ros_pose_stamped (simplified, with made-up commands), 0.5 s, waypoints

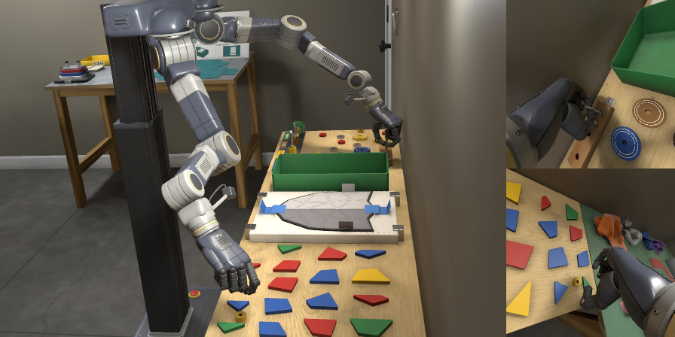R 299 -718 72, 0 0 -100, 81 -58 0, 24, tips 16 20 106, 17 74 108, 6 44 74, -10 40 66, -22 39 60. L 656 134 59, 0 0 -100, -81 59 0, 0, tips 18 -36 106, 19 -55 108, 6 -44 66, -10 -40 59, -21 -40 54. Base. Camera 537 -1763 775, -16 91 -38, 99 14 -8
right_pose: {position: {x: 0.2993, y: -0.7185, z: 0.0725}, orientation: {x: -0.889, y: -0.457, z: -0.001, w: 0.001}}
right_gripper: {position: 0.0240}
right_thumb: {thumb_x: 0.0163, thumb_y: 0.0198, thumb_z: 0.1061}
right_index: {index_x: 0.0168, index_y: 0.0735, index_z: 0.1077}
right_middle: {middle_x: 0.0059, middle_y: 0.0440, middle_z: 0.0743}
right_ring: {ring_x: -0.0101, ring_y: 0.0404, ring_z: 0.0661}
right_little: {little_x: -0.0215, little_y: 0.0394, little_z: 0.0596}
left_pose: {position: {x: 0.6558, y: 0.1338, z: 0.0590}, orientation: {x: 0.454, y: -0.891, z: 0.001, w: 0.000}}
left_gripper: {position: 0.0000}
left_thumb: {thumb_x: 0.0176, thumb_y: -0.0359, thumb_z: 0.1057}
left_index: {index_x: 0.0188, index_y: -0.0552, index_z: 0.1075}
left_middle: {middle_x: 0.0065, middle_y: -0.0435, middle_z: 0.0665}
left_ring: {ring_x: -0.0098, ring_y: -0.0402, ring_z: 0.0591}
left_little: {little_x: -0.0215, little_y: -0.0402, little_z: 0.0537}
base: {forward: 0.0000, left: 0.0000, turn_left: 0.000}

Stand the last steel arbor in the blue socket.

right_pose: {position: {x: 0.2994, y: -0.7184, z: 0.0725}, orientation: {x: -0.889, y: -0.457, z: -0.001, w: 0.001}}
right_gripper: {position: 0.0242}
right_thumb: {thumb_x: 0.0164, thumb_y: 0.0193, thumb_z: 0.1070}
right_index: {index_x: 0.0168, index_y: 0.0736, index_z: 0.1077}
right_middle: {middle_x: 0.0059, middle_y: 0.0440, middle_z: 0.0745}
right_little: {little_x: -0.0213, little_y: 0.0395, little_z: 0.0597}
left_pose: {position: {x: 0.6376, y: 0.1335, z: 0.0977}, orientation: {x: 0.454, y: -0.891, z: 0.000, w: 0.000}}
left_thumb: {thumb_x: 0.0176, thumb_y: -0.0379, thumb_z: 0.1055}
left_index: {index_x: 0.0193, index_y: -0.0531, index_z: 0.1074}
left_middle: {middle_x: 0.0065, middle_y: -0.0435, middle_z: 0.0675}
left_ring: {ring_x: -0.0098, ring_y: -0.0420, ring_z: 0.0595}
left_little: {little_x: -0.0215, little_y: -0.0404, little_z: 0.0546}
